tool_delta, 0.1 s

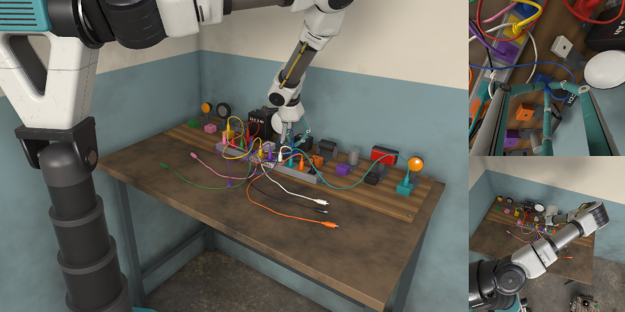R 196 548 1150, 13 92 37, 58 -37 72, 7, tips 0 -11 198, 7 6 199, -8 6 198. Base. Camera 608, -1 46 89, 100 1 0

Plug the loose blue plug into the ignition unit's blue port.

R500500500500500500493t500499500i501500500m499500500 B500500500
